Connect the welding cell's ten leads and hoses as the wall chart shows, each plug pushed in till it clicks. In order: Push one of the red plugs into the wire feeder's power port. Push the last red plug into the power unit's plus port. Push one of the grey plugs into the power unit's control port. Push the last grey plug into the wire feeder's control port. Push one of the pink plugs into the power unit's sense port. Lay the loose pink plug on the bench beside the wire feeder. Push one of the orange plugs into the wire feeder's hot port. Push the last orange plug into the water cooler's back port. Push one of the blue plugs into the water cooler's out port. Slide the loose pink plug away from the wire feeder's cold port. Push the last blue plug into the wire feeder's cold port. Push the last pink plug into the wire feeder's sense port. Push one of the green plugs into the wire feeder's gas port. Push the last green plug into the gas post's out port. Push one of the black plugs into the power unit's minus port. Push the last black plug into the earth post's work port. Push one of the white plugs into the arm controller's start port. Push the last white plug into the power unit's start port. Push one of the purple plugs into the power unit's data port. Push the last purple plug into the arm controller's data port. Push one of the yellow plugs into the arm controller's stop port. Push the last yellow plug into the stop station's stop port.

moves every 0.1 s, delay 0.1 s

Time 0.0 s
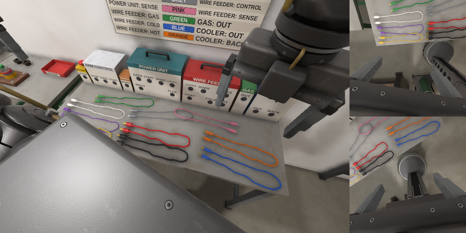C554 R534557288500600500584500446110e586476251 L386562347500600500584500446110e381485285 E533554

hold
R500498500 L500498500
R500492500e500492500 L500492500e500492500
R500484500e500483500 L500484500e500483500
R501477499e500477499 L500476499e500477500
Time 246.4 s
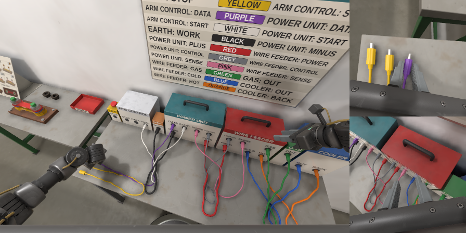C551 R602630328472582551588500548035e659556247 L388704333455586523546500589016e381627259 E500551

L500499500
L501494501
L502487502
L506481505500504500500
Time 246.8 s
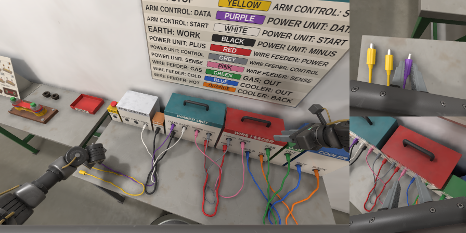C551 R602630328472582551588500548035e659556246 L389702334455586523546500589015e381627258 E500551

L511478509500509500500
L517479514500515500500
L520481518500518500500e498495511
L522484520500519500500e497492514
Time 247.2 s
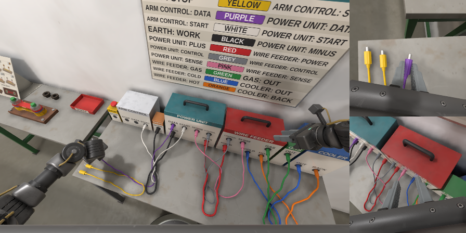C551 R602630328472582551588500548035e659556247 L395693339460586531562500579015e381626260 E500551

L522487520500519500500e497492515
L523490519500519500500e497491515
L522492520500519500500
L523494520500519499500
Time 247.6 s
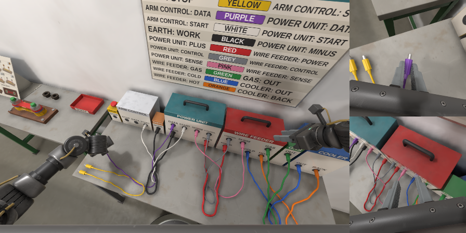C551 R602630328472582551588500548035e659556246 L403689346468586540579500562015e380624264 E500551

L523495520500520499500
L522496519500520500500
L522497519500520500500
L522498520500519500500
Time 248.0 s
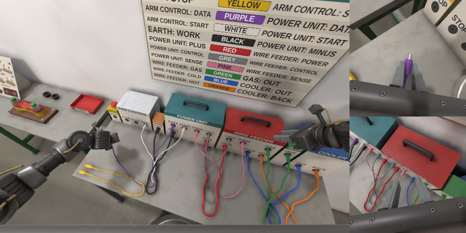C551 R602630328472582551588500548035e659556247 L414687355483586547594500534015e380620273 E500551

L522499520500519499500
L522500520500519499500
L522501521500520500500
L523502522500520500500
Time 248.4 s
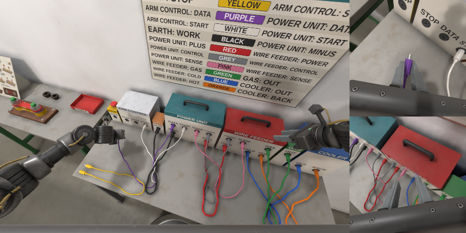C551 R602630328472582551588500548035e659556247 L422687363495586550599500510015e381618278 E500551

L522504522500519500500
L522506523500519500500e513493523
L521508523500518500500
L517509522500515500500
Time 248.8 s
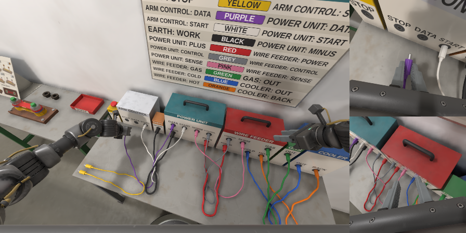C551 R602630328472582551588500548035e659556247 L431689373508586549598500483015e386615286 E500551

L513510518500510500500
L508508514500505500500
L505507510
hold
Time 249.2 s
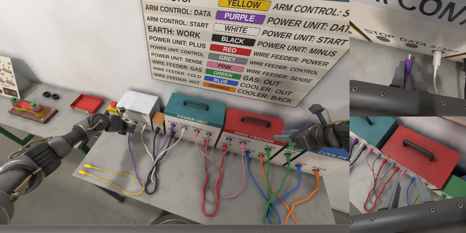C551 R602630328472582551588500548035e659556246 L436693379515587548595500470015e393614294 E500551

L501501502
hold
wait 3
L500500503
L501500507500500499500
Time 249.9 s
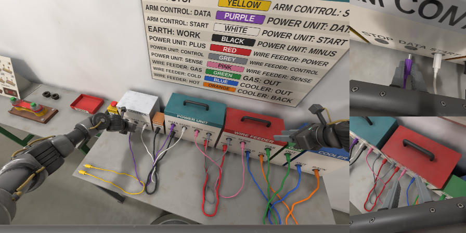C551 R602630328472582551588500548035e659556246 L436694381515587548596500470015e395614295 E500551

L502500509
L502500508
L502500507
L502499507
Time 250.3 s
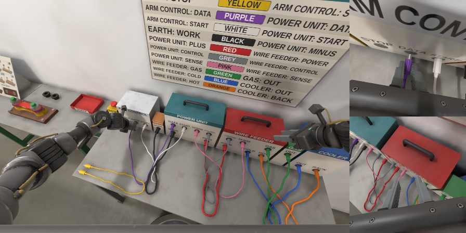C551 R602630328472582551588500548035e659556246 L437694384515587548596499470015e398614297 E500551

hold
L501500503
hold
hold
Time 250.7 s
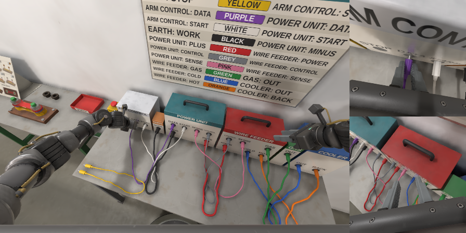C551 R602630328472582551588500548035e659556247 L437694385515587547595500470015e400613299 E500551

L502500507
L503500511
L504500512
L503500512
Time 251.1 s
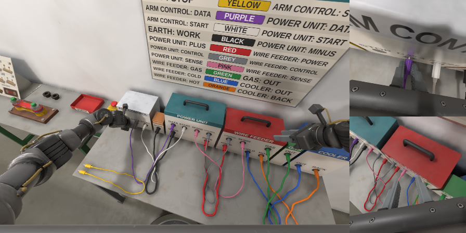C551 R602629328472581551588500548035e659556247 L438694388515587547595499470015e402612302 E500551

hold
R500501502 L503500509
hold
hold
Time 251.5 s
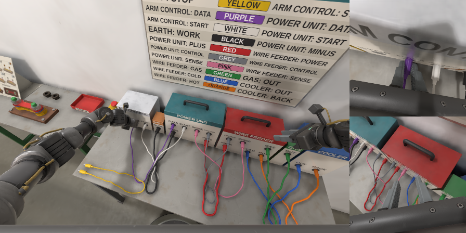C551 R602629328472581551588500548035e659556248 L438694388515587546595500470015e403612302 E500551

L502500504
L500500501502500500516
L500500500
L500500500501500499500
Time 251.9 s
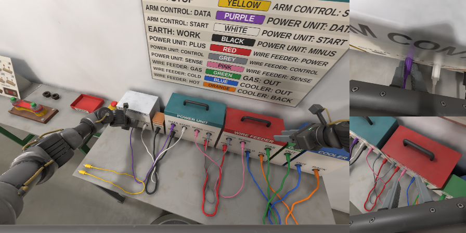C551 R602630328472582551588500548035e659556246 L438694387515587547595500470015e402612300 E500551

hold
L499498498
L498489493
L495480487500499500500
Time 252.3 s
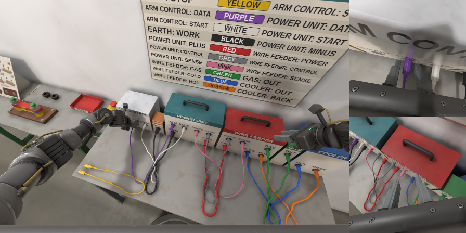C551 R602630328472582551588500548035e659556246 L438694387515587547595499470031e401613300 E500551

L490474480500495500500
L484474474500491500500e469497481
L480479471500486500500
L477486470500482500496
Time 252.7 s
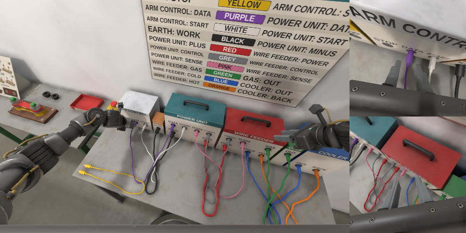C551 R602630328472582551588500548035e659556246 L434684379512587549597500477031e390612293 E500551

L475492469500480500500
R500500501 L475495471500479500500
L475498472500479500500
L475499472500479500500
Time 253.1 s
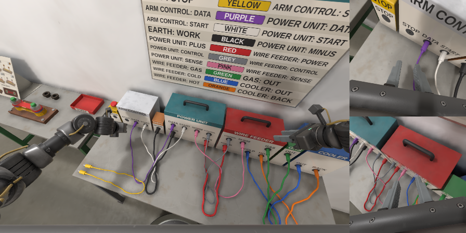C551 R602630328472582551588500548035e659556246 L424680367498586550600500504027e382614283 E500551

L475500472500480500500
L475501472500480500500e493506483
L475502472500480500500e497506484
L476503473500480500500e501509483
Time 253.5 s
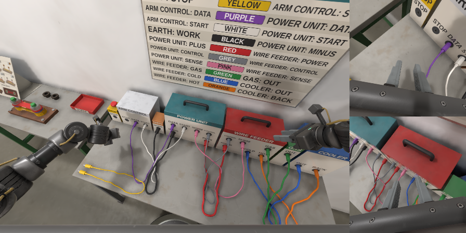C551 R602630328472582551588500548035e659556247 L414679355484586548595499532027e378617275 E500551

L476504473499479500500e505513483
L476505473499479500500
L477505474500480501500
L477505473500480501500e523528474
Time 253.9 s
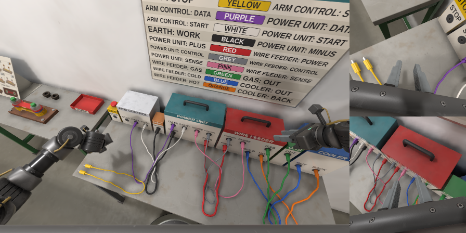C551 R602630328472582551588500548035e659556247 L404681344471587541581499559027e379622267 E500551

L477506473500480500500e531533468
L476509470499479500500e531530464
L475509470499479501500e522521465
L475510469499479501500e512513468
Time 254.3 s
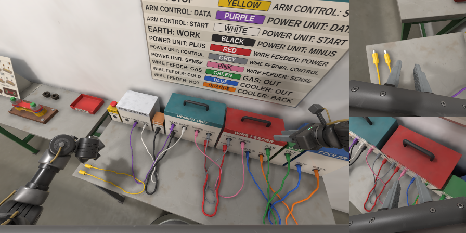C551 R602630328472582551588500548035e659556247 L393684331460587529558499581027e391635251 E500551

L475511470500480501500e503506474
L476512471500481501500e497502479
L480513477500485500500e493498486
L486512483500489500500e491496492
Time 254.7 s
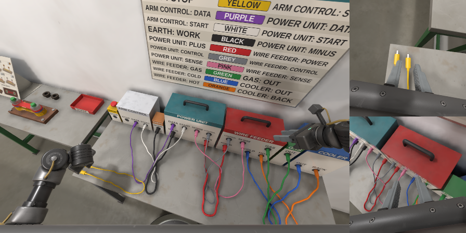C551 R602630328472582551588500548035e659556247 L384687320453586518536500593027e391636244 E500551

L492508491500494500500
hold
hold
L501500500500500500500
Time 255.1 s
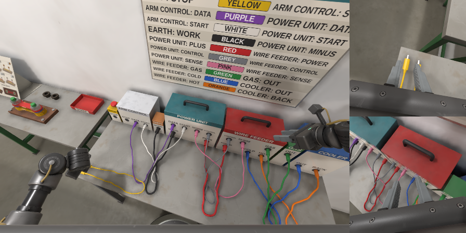C551 R602630328472582551588500548035e659556247 L380691316452587513526500597027e389635241 E500551

L501502501
L499514502500501500500
L495525503
L493527501
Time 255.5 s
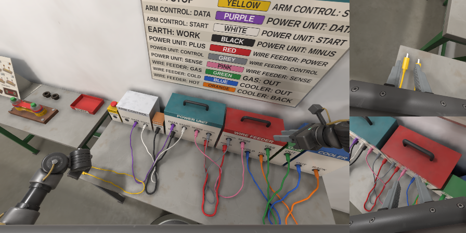C551 R602630328472582551588500548035e659556247 L380694316451586514527500596027e385633243 E500551

L496522500
L500515500
L500511499
L501507500
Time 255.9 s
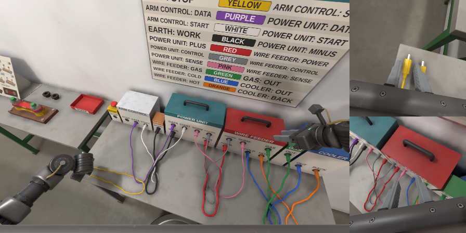C551 R602630328472582551588500548035e659556247 L379703317452586514527500596027e376626249 E500551

L500504500
L500502500
hold
hold
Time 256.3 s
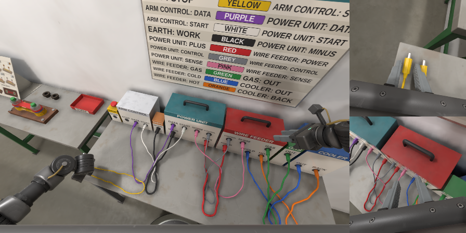C551 R602630328472582551588500548035e659556247 L379705316452587514527500596027e376625249 E500551

L500499500500500500473
hold
hold
hold
L500499500
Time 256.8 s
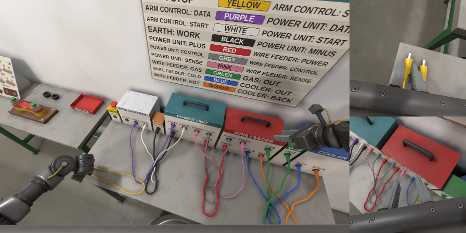C551 R602630328472582551588500548035e659556247 L378704316452587514527500596015e376625249 E500551

L500494500
L502487502500501500500
L505480507500505500500
L508476513500510501500
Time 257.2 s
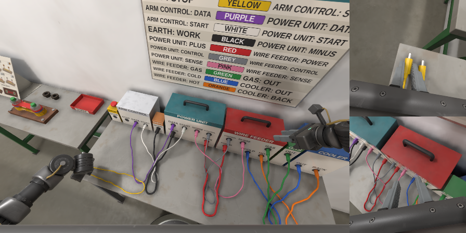C551 R602630328472582551588500548035e659556247 L379702317452587514528500596015e377626248 E500551

L511476520500515501500e501500509
L515478526500518500500e498496516
L517483529500519500500
L518487529500520500500
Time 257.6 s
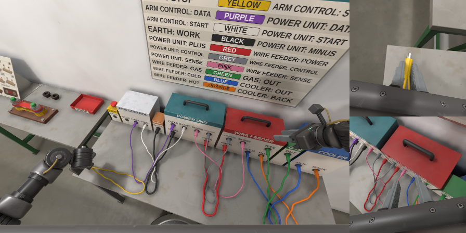C551 R602630328472582551588500548035e659556247 L383692324455586523546500589015e377626251 E500551

L518490528500520500500
L518491528500520499500
L518493528500520499500
L517495528500520499500
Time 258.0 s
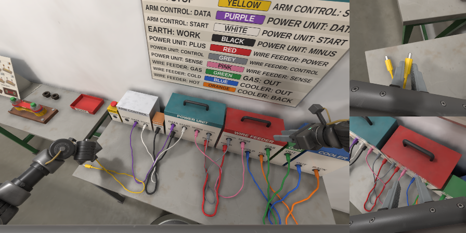C551 R602630328472582551588500548035e659556247 L392687338465586536571500570015e373619261 E500551

L518496528500520500500
L518497528500520500500
L518497528500521500500
L518499527500520499500
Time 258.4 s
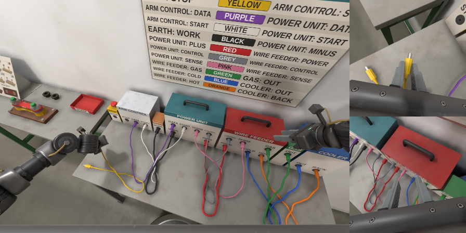C551 R602630328472582551588500548035e659556247 L398686348475586543587501550015e372616267 E500551

L518500527500520499500
L518501527500520500500e504492519
L518501528501520500500
L519502528500520500500
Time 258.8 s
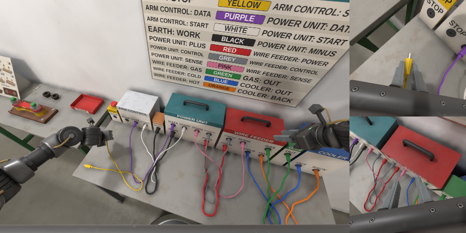C551 R602630328472582551588500548035e659556247 L406686359488587549597500523015e374613274 E500551

L519504528500520499500
L518505529500520499500
L518508529500520500500
L518508530500519500500
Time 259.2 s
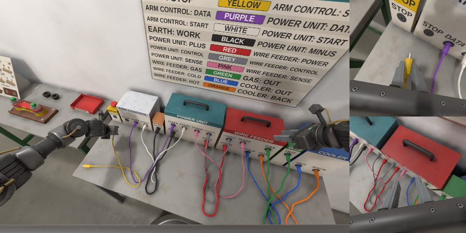C551 R602630328472582551588500548035e659556247 L413688371503587550600500494015e378611283 E500551

L515509526500515500500
L511509521500510500500
L507509516501505500500
L505507511
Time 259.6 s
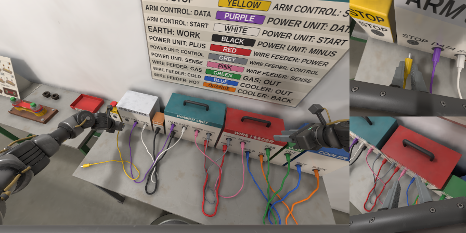C551 R602630328472582551588500548035e659556246 L420692383515587548596500471015e390610295 E500551

L503505505
hold
hold
hold
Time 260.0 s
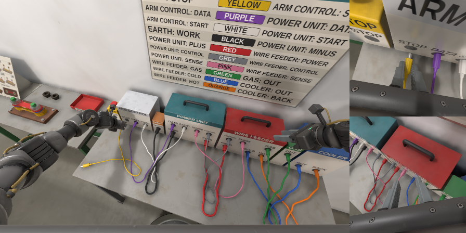C551 R602630328472582551588500548035e659556247 L421694385515586548596500471015e392610296 E500551

L499500503499500501500
L500499506
L502499508499501500500
L502500508
L502500507
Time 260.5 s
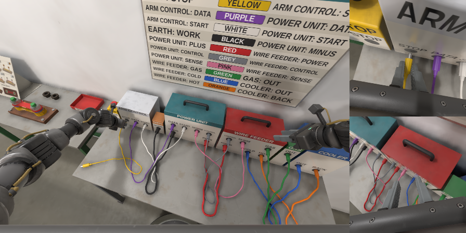C551 R602630328472582551588500548035e659556247 L421694388515587547595500470015e395609300 E500551

L502499507
hold
hold
hold
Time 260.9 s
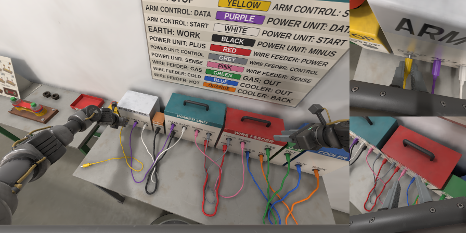C551 R602630328472582551588500548035e659556247 L422694390515587547595500470015e397608302 E500551

L500500502
hold
hold
L502500507
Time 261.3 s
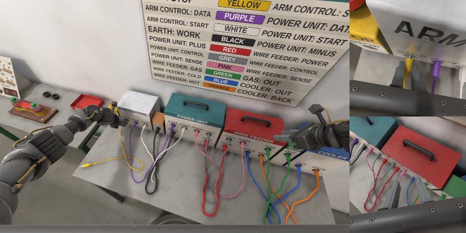C551 R602630328472582551588500548035e659556247 L422694390515587547595500470015e398608302 E500551

L503500511
L503500512
L503499511
R500501502 L502500509
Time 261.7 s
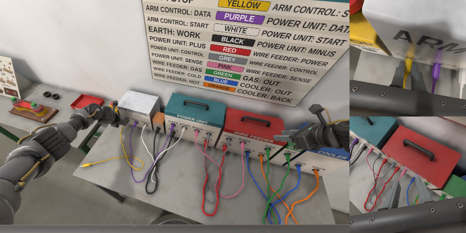C551 R602630328472581551588500548035e659556247 L422694392515587546595500470015e401607305 E500551

R500501501 L503499508
hold
hold
L501499504
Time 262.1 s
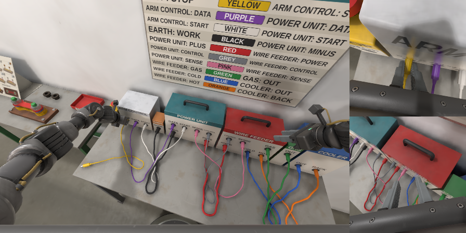C551 R602630328472581551588500548035e659556247 L423694393515588546595500470015e402607306 E500551

L500499501502500500516
L500499500
R500499501 L500499500
hold
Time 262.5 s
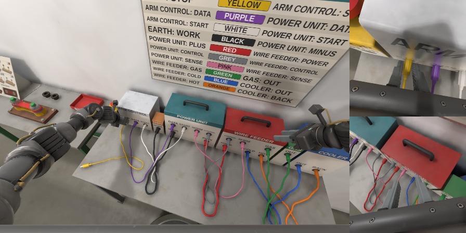C551 R602630328472582551588500548035e659556246 L422694392514587547595500470029e400608303 E500551

L499498498
L498490494
L495480488500499499500
L492475483500495500500e467496482
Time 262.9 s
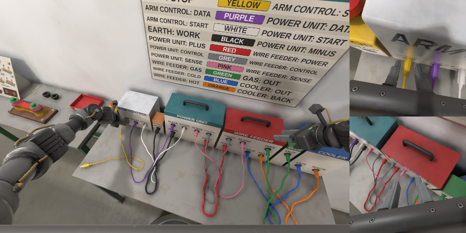C551 R602630328472582551588500548035e659556246 L422691390514587547595500470031e394608300 E500551

R499500499 L490478480500492500500e470497481
L489482480500487500500e476500481
L488487480500483500496
L488491481500481500500
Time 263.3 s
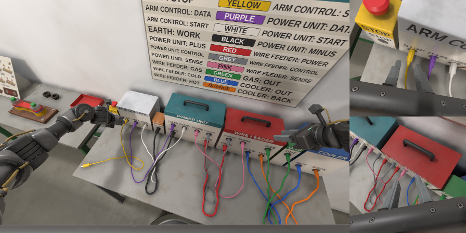C551 R602630328472582551588500548035e659556247 L418683383509587549598500481031e385607294 E500551

L487494481500481500500
L486496482500481500500
L487497481500481500500
L487498481500481500500
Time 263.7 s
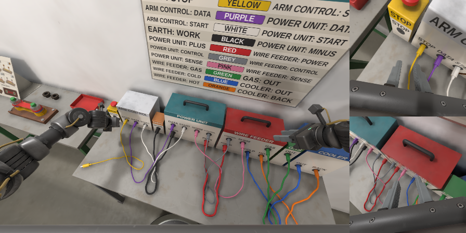C551 R602630328472582551588500548035e659556247 L413680375495587549600500508027e381610287 E500551

L487499481500481500500
L487499482500481500500
L487500482500481500500e502507493
L487501482500481500500e504508494
